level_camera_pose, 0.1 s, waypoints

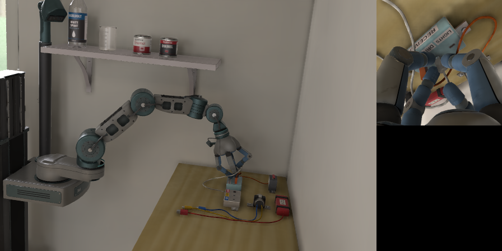R 247 620 1669, 42 91 -8, 91 -42 -5, 23, tips 0 -21 158, 17 0 158, 0 21 124, -12 0 158. Base. Camera 678, 2 25 97, 100 -9 0
R562655667542591492591458495023t500500500i500500500m500500500r500500500 B500500500

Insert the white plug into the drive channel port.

R562655667543590492590457495024i493500497r508500496
